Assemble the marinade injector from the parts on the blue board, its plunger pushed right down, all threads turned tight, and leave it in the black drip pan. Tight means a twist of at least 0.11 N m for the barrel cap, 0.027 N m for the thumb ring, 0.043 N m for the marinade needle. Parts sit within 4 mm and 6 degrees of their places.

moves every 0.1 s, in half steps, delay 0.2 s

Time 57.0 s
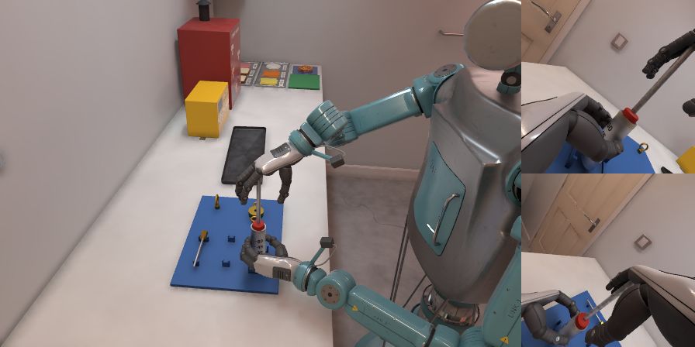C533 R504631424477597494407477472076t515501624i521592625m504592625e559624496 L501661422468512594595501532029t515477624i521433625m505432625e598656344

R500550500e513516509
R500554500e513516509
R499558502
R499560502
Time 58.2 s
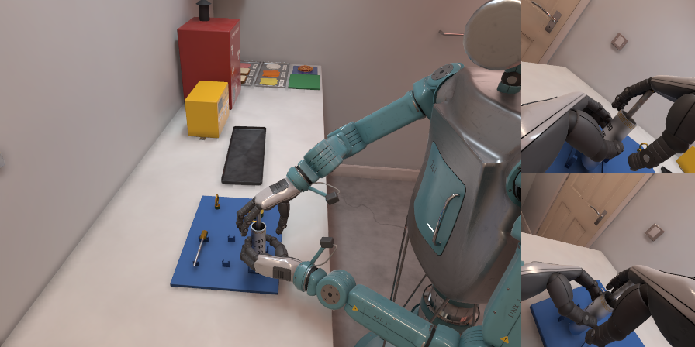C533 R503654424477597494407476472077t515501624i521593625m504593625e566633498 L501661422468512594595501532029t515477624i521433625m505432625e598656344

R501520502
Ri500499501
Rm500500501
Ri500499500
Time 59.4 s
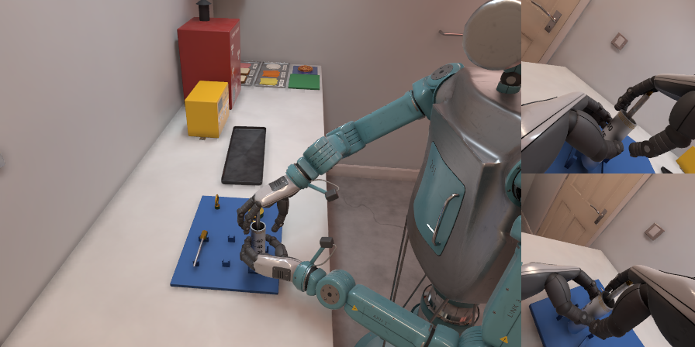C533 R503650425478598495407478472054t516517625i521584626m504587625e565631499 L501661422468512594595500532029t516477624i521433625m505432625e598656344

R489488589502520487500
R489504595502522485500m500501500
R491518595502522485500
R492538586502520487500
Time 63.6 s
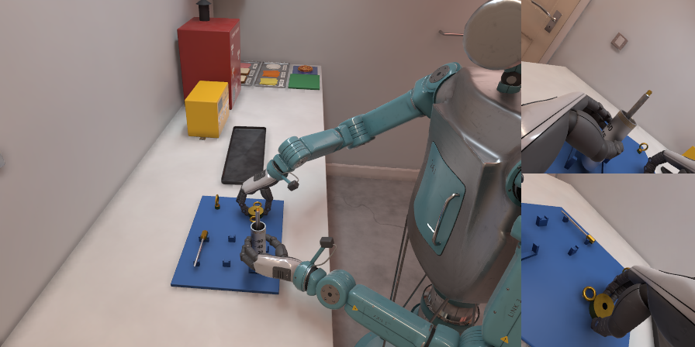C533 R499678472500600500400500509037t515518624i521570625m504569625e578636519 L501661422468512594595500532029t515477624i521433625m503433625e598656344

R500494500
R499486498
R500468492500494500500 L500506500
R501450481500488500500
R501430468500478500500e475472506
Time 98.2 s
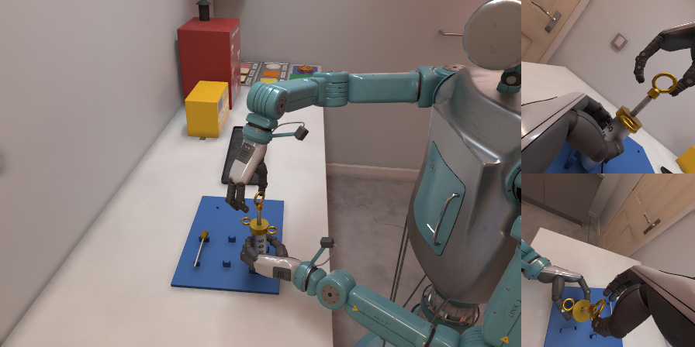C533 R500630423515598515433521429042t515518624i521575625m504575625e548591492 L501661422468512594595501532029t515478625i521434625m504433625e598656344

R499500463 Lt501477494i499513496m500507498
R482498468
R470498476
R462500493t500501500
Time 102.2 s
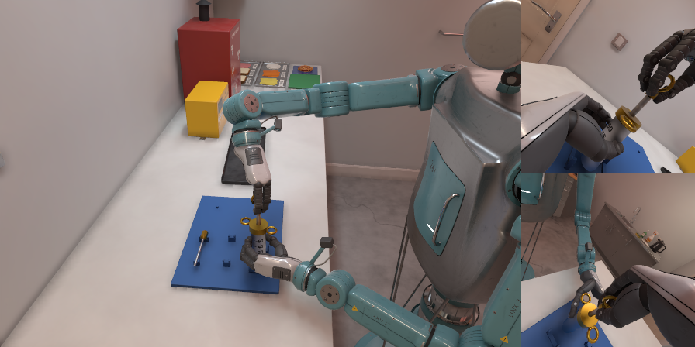C533 R502634424501600499522499402010t515533625i521559626m504559626e549597489 L501661422468511594595500532029t515478625i521434625m504433625e598656344

Rt501511496i500495497m500497498
Rt501517495i500493497m500496498
Rt501512497i500494498
hold
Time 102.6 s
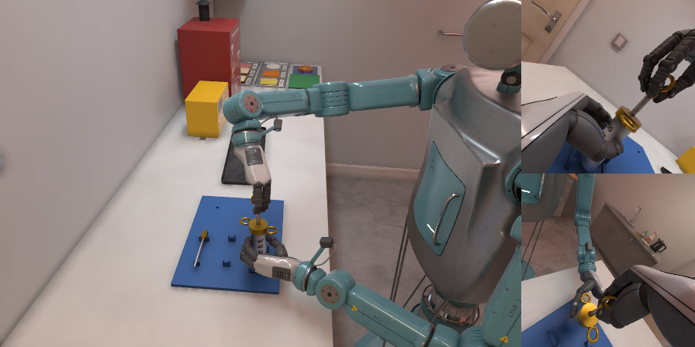C533 R502635424501600499522499402007t516535624i521557625m504558625e549597489 L501661422468511594595500532029t515478625i521434625m504433625e598656344

Rt500510497i499493498
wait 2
R500500500500512500500
R500500500500526500500
R500500500500542500500
R498500501500554500500
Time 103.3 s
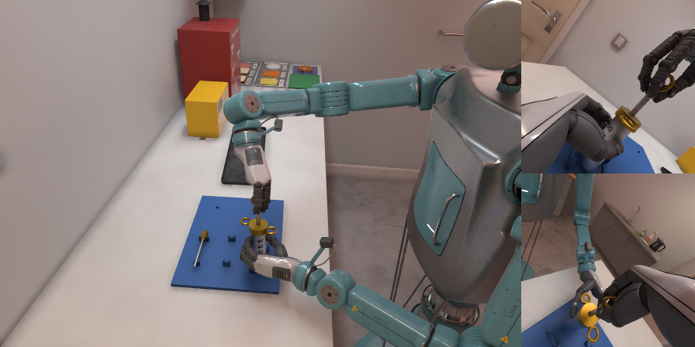C533 R502635424501600499516499401007t515536624i521557625m504558625e549598492 L501661422468511594595500532029t515478625i521434625m504433625e598656344

R498500499499560498500t501511496i499493497e509502550
R499500498499562498500t502513496i499492497m501495498
R500498500499562498500t502514495i499491496
R500498500499560498500t502515495m501494498
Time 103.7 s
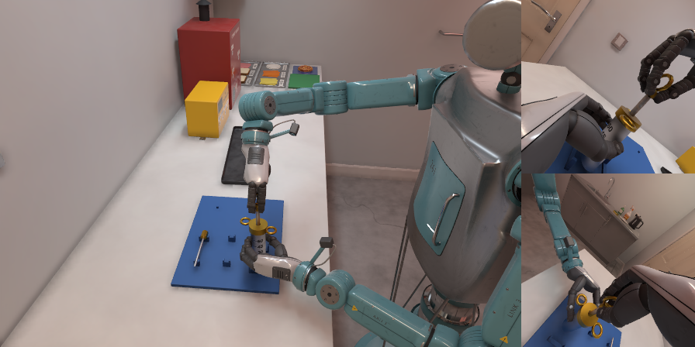C533 R501635424501600499476499403007t515536624i521557625m504558625e551599502 L501661422468511594595500532029t515478625i521434625m504433625e598657344

R498498499500554500500
R498498499500548500500
R500498500499544498500 Lt499477494m501507498
R500498500499542498500
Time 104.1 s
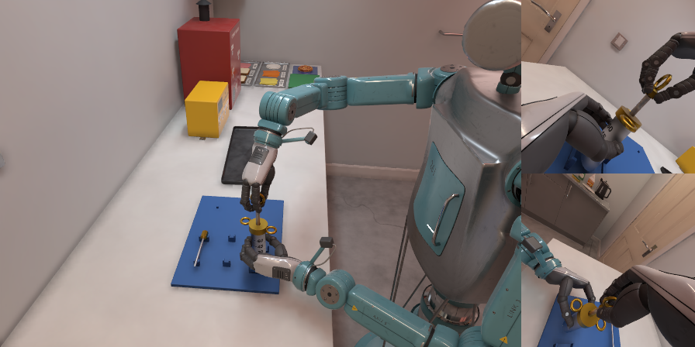C533 R501635424500600499439499421007t514536624i521556625m504558626e552598505 L501661422468511594595500532029t515478625i521434625m504433625e598657344

R500498500502540499500
R500498500502540499500
R498498501500538500500
R498498501500534500500t505515495m500493497
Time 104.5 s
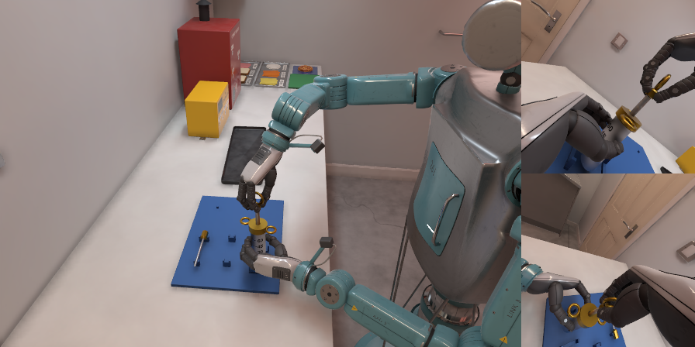C533 R501635424501600499418500443006t513536624i521556625m504558626e551597504 L501661423468511594595500532029t515478625i521434625m504433625e598657344

R500498500500522500500
R500498500500510500500
R500500500
hold
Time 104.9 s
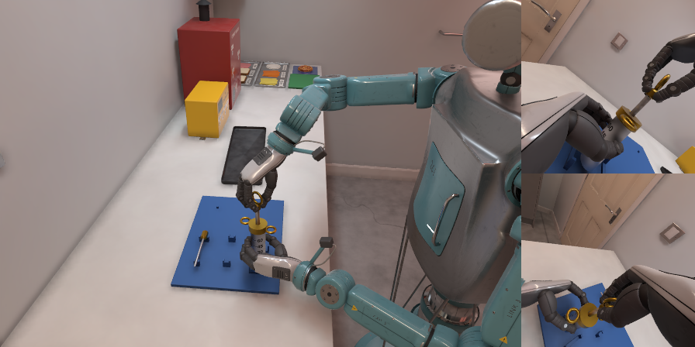C533 R501635424501600499408500460006t513536624i521556625m504558626e551597502 L501661422468511594595500532029t515478625i521433625m505433625e598657344

hold
hold
R500498500
Rt506515495m500493496
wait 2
R500496500500508500500t506516494e499490496
R500496500500514500500
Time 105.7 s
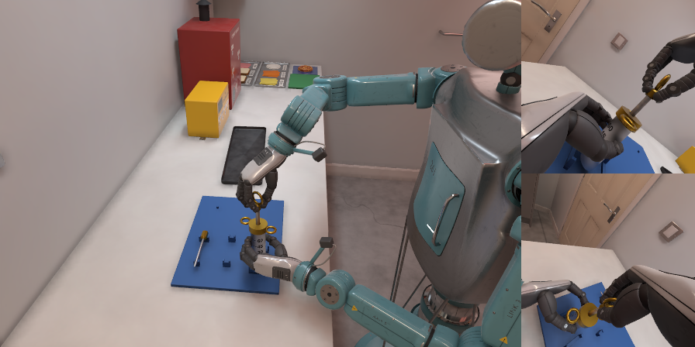C533 R501635424501600499408500461006t514536624i521556625m503558625e550597502 L501661422468511594595500532029t515478625i521433625m505433625e598657344

R499496498500516500500
R499498498499516498500m501493497
hold
R499498502500504500500
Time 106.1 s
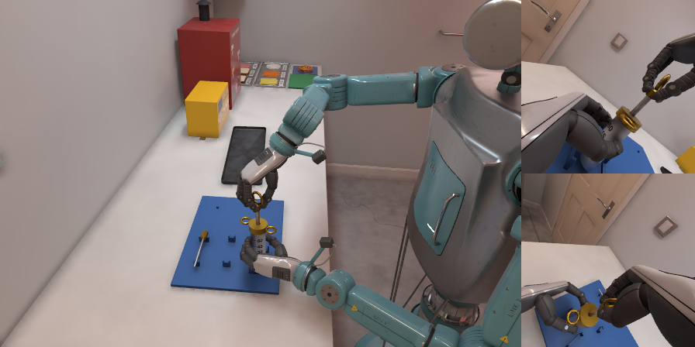C533 R501635424501600499405501470006t514536624i521556625m503558625e550596501 L501661422468511594595500532029t514477625i521433625m505433625e598656344

hold
hold
R500498500502496499500t505512496i499494498m501494497
R500498500500492500500t502504499i500498499m500498499
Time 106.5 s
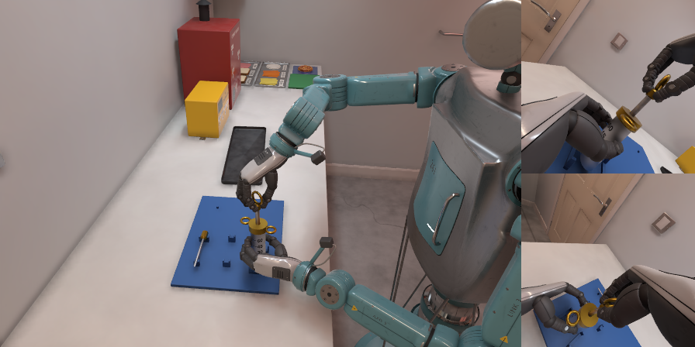C533 R501635424501600498404501472006t514536624i521556625m504558625e550596500 L501661422468511594595500532029t514477625i521433625m505433625e598656344

R500498500500484500500t500499500i500501500m500501500
R500496500500476500500t500499500i500501500m500501500
R500490500500474500500t500499500i500502500m500502500
R501480502498476501500t500498500i500502500m500502500
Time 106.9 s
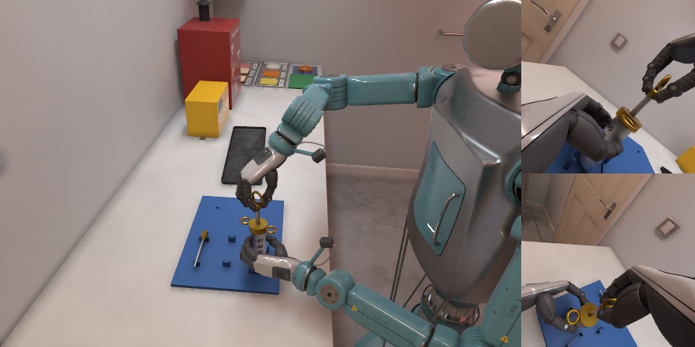C533 R501634424501600499408501461010t514534624i521558625m504560625e550596501 L501661422468512594595500532029t514477625i521433625m505433625e598656344

R501462504499484502500t500495500i500506500m500506500
R501450510t501489500i500512501m500510500 L500498500
R502448527499504502500t501485500i500516501m500514500 L500492500
R502452548495514506500t501483500i500518500m500516500e511476543 L500486500498500501500
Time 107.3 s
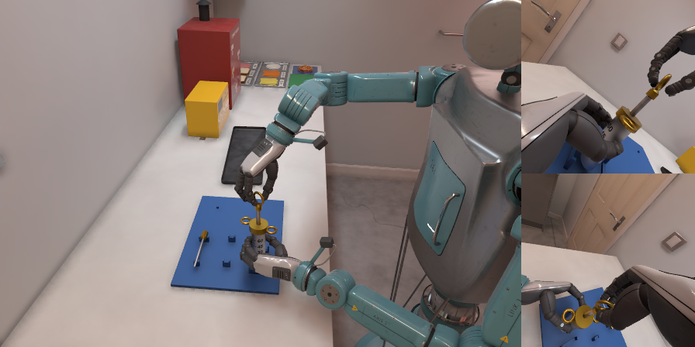C533 R501627425500600499413499451022t514528624i521565625m504566625e551593504 L501661422468512594595500532029t514477624i521434625m505433625e598656344

R505470572494524508500t501487500i500513500m500513500e521486563 L501478502492500502500t502477494
R505490586493530511500 L501476504482500503500
R506516590493532511500i500503500 L501480504464498507500t506478494i500513496m500509497
R506538590493532511500 L502486506448498509500
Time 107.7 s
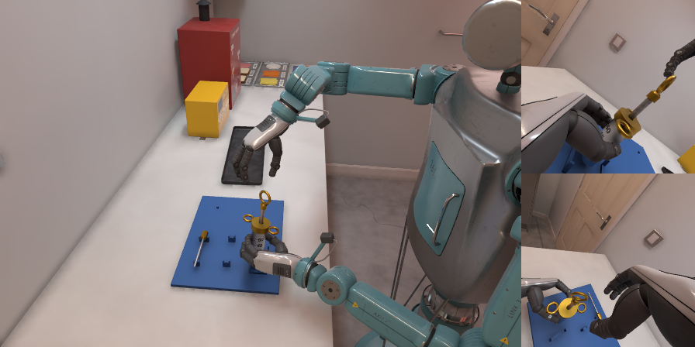C533 R502620439494600495407492465056t515511624i521582626m504583625e555591516 L501658423468518593595503532029t511477624i521434625m504432626e597655342

R506554590493532511500t500499500 L500492506438498510500
R506562590493532511500 L500496508431498512500t506477494e450480494
R506564588493532511500 L503498510426498512500e447480505
R506562584493530511500 L503500511428496511500e447482518
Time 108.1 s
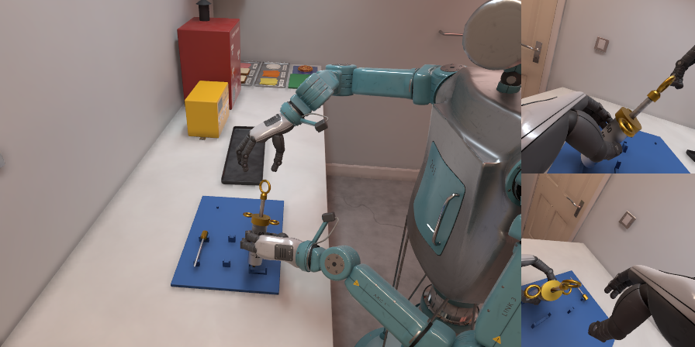C533 R502630458484598491402483489059t515510624i521584626m504583625e565599531 L501657423464553576593524528029t512477624i521434625m504432626e589652340

R506558575495526510500 L502504514430496511500
R504552563496522507500 L503510516433498512500
R502542541497516505500e527514519 L503518518436498511500
R502532522499508502500 L503526518442498509500
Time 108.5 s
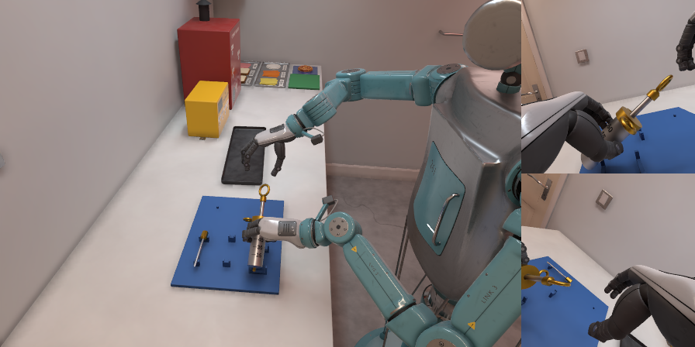C533 R503641473476597491403476507059t515510624i521584626m504583625e574604539 L501659424457579544590541515029t514478625i521434625m504433625e581650344

R500522508501504502500 L502526520448498507500
R501518502 L503524518456498507500e480492544
R500514500500500500500 L504518513468498505500
R500508500 L500512508480500502500
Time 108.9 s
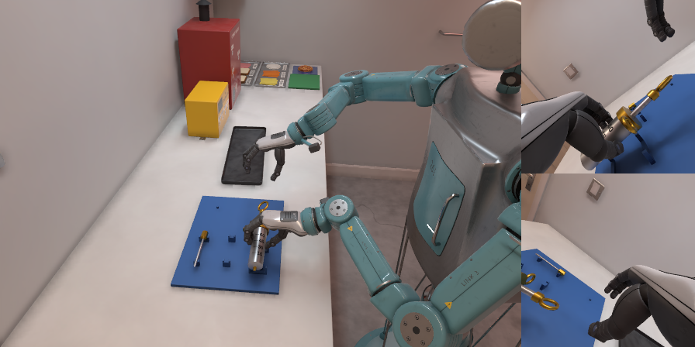C533 R503648477473596492404474513059t515510624i521584626m504583625e578608541 L502666427451587505587549495029t515478625i521434625m504433625e574648356

L501506504490500501500
hold
hold
hold
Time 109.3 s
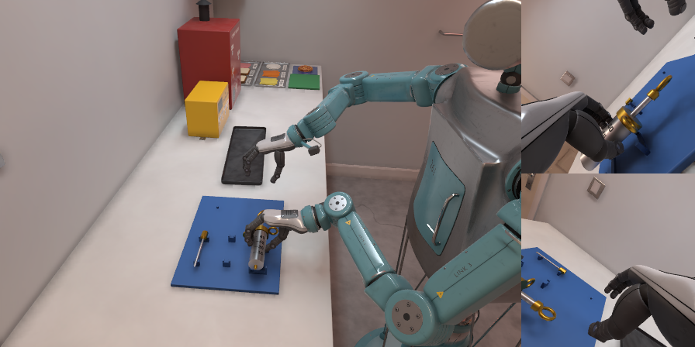C533 R503649477473596491404474513059t515510624i521584626m504583625e578608541 L502668428449586496586550491029t515478625i521434625m504433625e573648359

L500502500501500498500
L501508502501500496500
L502512501503500495500
L502516499503500495500
